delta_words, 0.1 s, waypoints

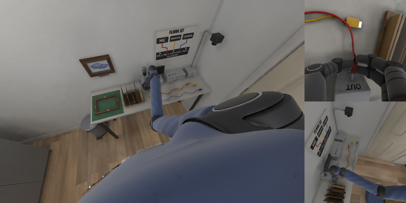R -53 895 759, -21 98 -8, -90 -22 -38, 4, tips 0 -16 159, 15 10 160, -15 12 161. Base. Camera 931, 0 84 55, 100 0 0

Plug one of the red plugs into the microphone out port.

R away 1 tipaway 0 close 4t500515491i500488494m500487493 B500501500
